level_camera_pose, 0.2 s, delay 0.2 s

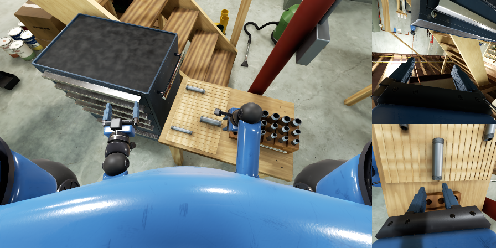R 195 686 308, -11 96 26, 9 -25 97, 41. L -244 522 308, -9 5 100, -100 0 -9, 94. Base. Head 0 66. Camera 1601, 0 91 41, 100 0 0
R549672327489596526509475597041 L439631327491505600400500491094 B500500500 E500500

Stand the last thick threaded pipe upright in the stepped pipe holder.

R541675334451584522522487597041
